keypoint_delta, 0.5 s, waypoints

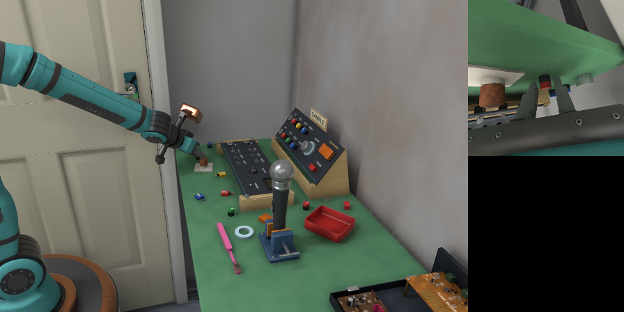R -131 549 1149, 48 68 55, -76 0 65, 27. Camera 571, 0 44 90, 100 1 0

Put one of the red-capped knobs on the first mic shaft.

R499496500482499517523499482
